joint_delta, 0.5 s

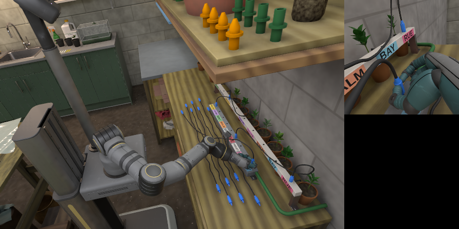R joints 61 97 75 100 12 -69 -15, 646 -109 51, 84 15 -52, 18 -98 0, 3, tips 15 27 91, 16 49 92, 5 38 53. Torso joints 574. Base. Camera 288 -665 814, 5 80 -60, 98 -16 -13

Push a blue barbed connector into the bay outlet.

R495507490490491505508497t502520487i504481486m500500500
